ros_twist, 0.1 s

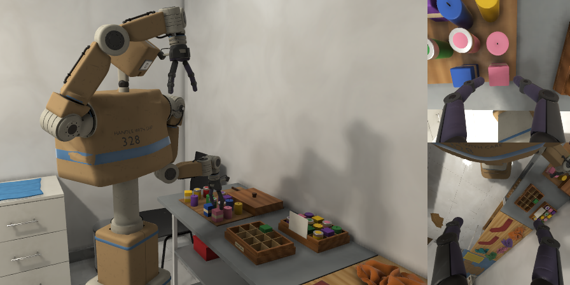R 239 57 709, 14 0 -99, 0 100 0, 126, tips 0 -74 146, 0 74 147. L 121 528 91, 6 12 -99, 89 -46 0, 53, tips 0 35 146, 0 -34 147. Base. Camera 947 -972 781, -48 85 -21, 87 50 1

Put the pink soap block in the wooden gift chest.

right_twist: {linear: {x: 0.000, y: 0.000, z: 0.000}, angular: {x: 0.00, y: 0.00, z: 0.00}}
right_gripper: {position: 0.126}
right_thumb: {thumb_x: 0.000, thumb_y: 0.000, thumb_z: 0.000}
right_index: {index_x: 0.000, index_y: 0.000, index_z: 0.000}
left_twist: {linear: {x: -0.004, y: 0.000, z: -0.033}, angular: {x: 0.00, y: 0.00, z: 0.00}}
left_gripper: {position: 0.053}
left_thumb: {thumb_x: 0.000, thumb_y: 0.000, thumb_z: 0.000}
left_index: {index_x: 0.000, index_y: 0.000, index_z: 0.000}
cmd_vel: {linear: {x: 0.000, y: 0.000}, angular: {z: 0.00}}
